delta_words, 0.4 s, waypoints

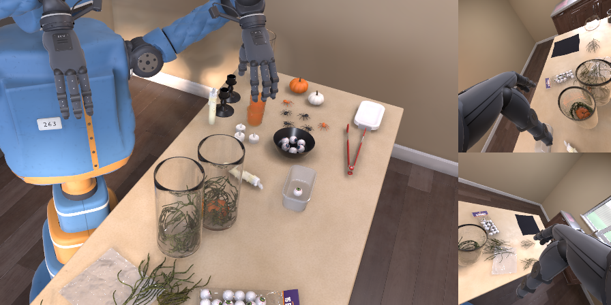R -277 589 850, 0 100 0, 36 0 -93, 96, tips 17 -13 122, 29 106 124, 6 107 125, -18 107 121. L 100 646 1027, 0 100 0, -36 0 93, 96, tips 17 13 122, 29 -106 123, 6 -107 125, -18 -107 121. Camera 1087, 5 65 76, 100 -7 0

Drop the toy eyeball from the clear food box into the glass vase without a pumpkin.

R right 1 down 98 near 3 L right 1 down 98 near 2 tipaway 0
